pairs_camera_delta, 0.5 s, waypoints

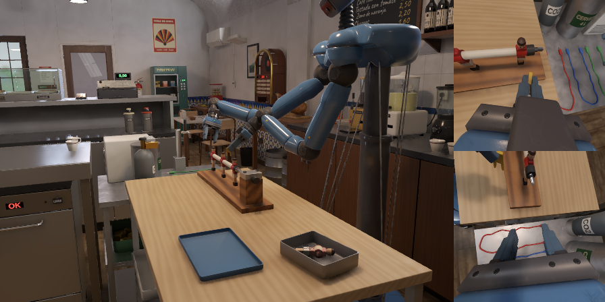R -92 -64 2002, -9 91 -40, -89 -25 -38, 50. L 20 -13 1844, -70 71 11, -4 -19 98, 7. Base. Camera 483, -2 -98 -19

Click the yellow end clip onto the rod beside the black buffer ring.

R: position x=-6 y=-6 z=+38 rotation rx=+0.1 ry=+0.0 rz=+0.0 | L: position x=-73 y=-38 z=+6 rotation rx=-0.5 ry=-15.3 rz=-1.9 grip=-7 | base forward=+0 left=+0 turn_left=+0.0
